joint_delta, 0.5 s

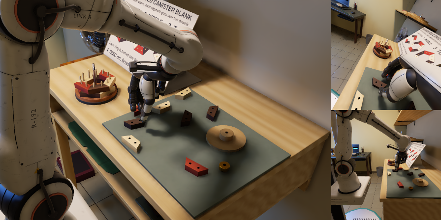R joints -10 3 120 27 68 -106, 444 219 64, -17 4 -98, 25 97 -1, 35, tips 21 39 177, 34 95 178, 9 94 178, -14 57 94, -31 56 85. Torso joints 428. Base. Camera -11 -499 661, 50 65 -57, 80 -60 2

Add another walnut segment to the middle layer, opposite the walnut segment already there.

R500500509510484499499t500500500i500500500m500500500l500500500 B500500500
